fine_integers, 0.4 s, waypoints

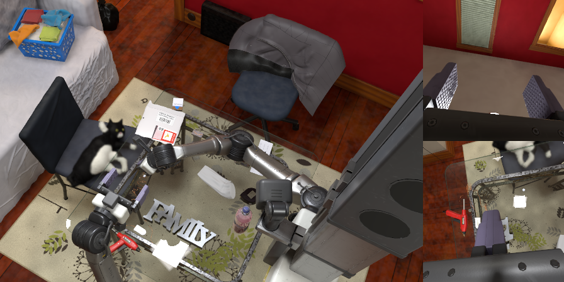R 682 -108 1098, 55 8 -83, 3 -100 -8, 0. L 555 98 1468, 0 -100 0, 100 0 0, 94. Base. Camera 191 420 2482, 19 -47 -86, -88 -46 6
68179,-10795,109829,-29252,-73,-8847,0,55492,9793,146823,12086,12069,-12099,9400,0,0,0

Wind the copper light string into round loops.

68423,-9538,114829,-28331,-3928,-9948,37,55545,9789,146749,12092,12067,-12093,9400,0,49,1
